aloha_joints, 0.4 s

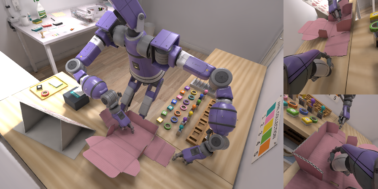R joints 88 11 -93 97 60 -53 3, 365 154 15, -1 -7 -100, 7 100 -7, 0, tips 33 78 94, 29 110 121, 5 40 64, -10 38 59. L joints 99 92 -112 73 149 -50 -105, 327 546 14, 0 6 -100, -63 78 5, 0, tips 33 -78 94, 29 -110 121, 6 -40 64, -10 -38 58. Torso joints 419. Base. Camera 817 503 838, -63 -35 -69, -56 83 9
[1.722, 1.612, -1.962, 1.282, 2.607, -0.870, -1.838, 0.00, 0.033, -0.078, 0.094, 0.029, -0.110, 0.121, 0.006, -0.040, 0.064, -0.010, -0.038, 0.058, 1.540, 0.186, -1.616, 1.698, 1.039, -0.932, 0.046, 0.00, 0.033, 0.078, 0.094, 0.029, 0.110, 0.121, 0.005, 0.040, 0.064, -0.010, 0.038, 0.059, 0.419, 0.000, 0.000, 0.000]

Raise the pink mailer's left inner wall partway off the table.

[1.653, 1.494, -2.003, 1.096, 2.842, -1.026, -2.018, 0.00, 0.033, -0.078, 0.095, 0.029, -0.110, 0.122, 0.006, -0.040, 0.065, -0.010, -0.038, 0.058, 1.543, 0.161, -1.633, 1.669, 1.032, -0.966, 0.058, 0.00, 0.033, 0.078, 0.094, 0.027, 0.107, 0.122, 0.005, 0.040, 0.064, -0.010, 0.038, 0.059, 0.419, 0.000, 0.000, 0.000]
